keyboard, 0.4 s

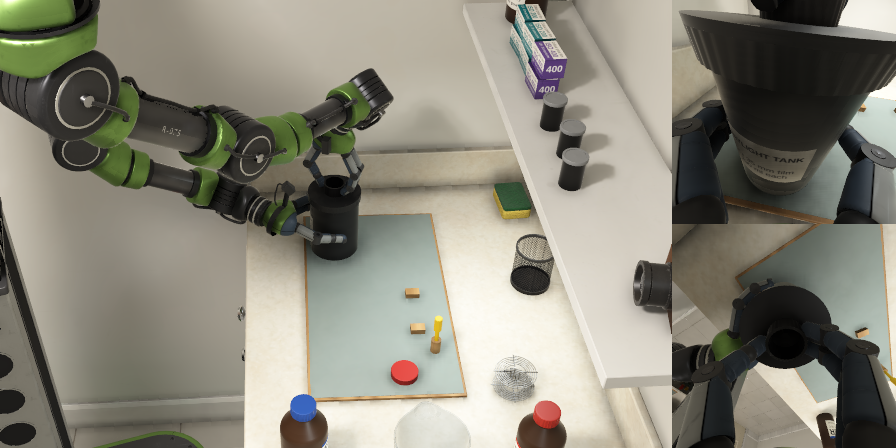R 1 1127 1452, 1 100 -2, 94 -2 -34, 35, tips 0 -25 144, 12 27 146, -12 27 146. L 3 1227 1451, 96 22 18, 18 0 -98, 95, tips 0 57 146, 12 -54 147, -12 -55 147. Base. Camera 1304, 0 65 76, 100 -1 0

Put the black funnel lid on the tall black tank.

R> f1 e28 x15 L> x15
